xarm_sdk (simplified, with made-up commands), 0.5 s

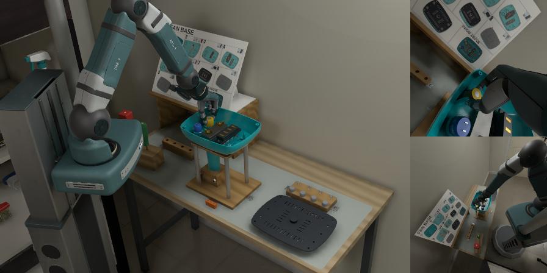R 304 427 260, -2 -6 -100, 50 86 -6, 14, tips 15 27 124, 15 68 125, 7 45 63. Base. Camera 659 -1098 1194, -20 82 -54, 98 19 -7
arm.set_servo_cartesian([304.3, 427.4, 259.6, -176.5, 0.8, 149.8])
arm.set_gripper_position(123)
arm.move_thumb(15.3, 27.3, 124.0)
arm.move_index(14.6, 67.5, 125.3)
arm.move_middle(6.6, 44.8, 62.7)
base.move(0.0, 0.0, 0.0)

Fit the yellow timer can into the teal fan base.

arm.set_servo_cartesian([304.0, 425.7, 255.6, -180.3, 1.1, 149.7])
arm.set_gripper_position(2)
arm.move_thumb(16.7, 52.3, 115.1)
arm.move_index(19.0, 41.6, 116.3)
arm.move_middle(6.6, 44.9, 62.6)
